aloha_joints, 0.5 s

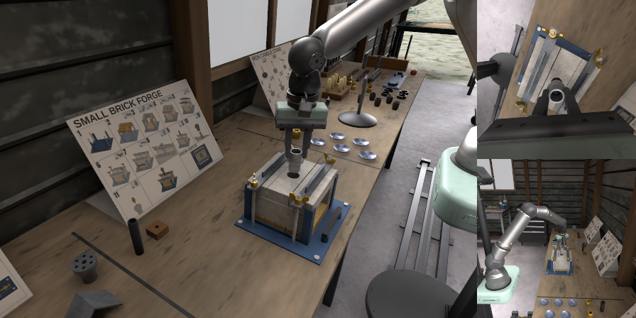R joints -22 33 25 90 -15 60 -68, 468 356 195, 0 0 -100, 87 49 0, 29. Torso joints 518. Base. Camera 260 964 556, 45 -73 -52, -85 -52 0
[-0.389, 0.582, 0.432, 1.572, -0.269, 1.047, -1.185, 0.26, 0.518, 0.000, 0.000, 0.000]

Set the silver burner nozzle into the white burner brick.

[-0.385, 0.588, 0.432, 1.588, -0.271, 1.019, -1.184, 0.00, 0.518, 0.000, 0.000, 0.000]
